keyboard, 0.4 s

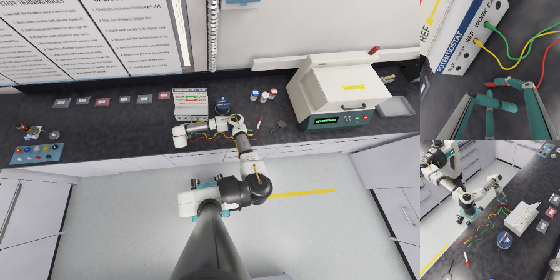R -216 1063 481, -9 81 58, 12 59 -80, 47, tips 0 54 155, 16 9 199, -16 9 199. Base. Camera 1108, 0 93 36, 100 0 0

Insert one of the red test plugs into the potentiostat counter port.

> a6 f13 w9 q17
